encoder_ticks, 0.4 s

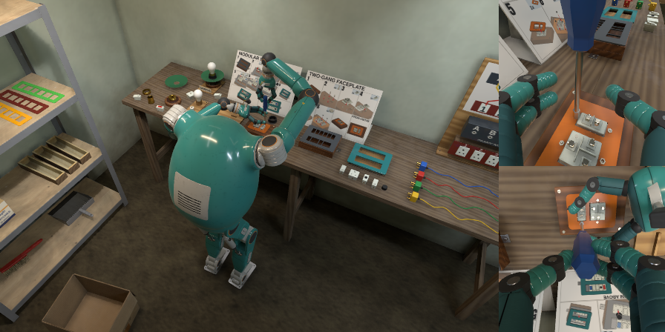R joints 112 32 -66 77 97 -99 -21, 497 25 1038, -1 2 -100, -3 100 3, 14, tips 0 -15 145, 12 17 146, -12 15 146. L joints 34 34 -17 113 75 -51 56, 492 31 915, 37 -87 -33, -92 -39 -1, 50, tips 0 34 145, 12 -33 147, -12 -33 147. Torso joints 449. Base. Camera -874 -666 2171, 59 34 -73, 50 -87 0
3320,2408,1291,2930,3157,922,1813,14,0,-15,145,12,17,146,-12,15,146,2435,2440,1851,3334,2905,1467,2691,50,0,34,145,12,-33,147,-12,-33,147,449,0,0,2048

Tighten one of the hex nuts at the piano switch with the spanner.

3337,2416,1267,2940,3173,947,2412,0,0,-4,141,12,5,142,-12,10,144,2437,2440,1852,3336,2904,1466,2693,50,0,34,145,12,-33,146,-12,-34,147,449,0,0,2048
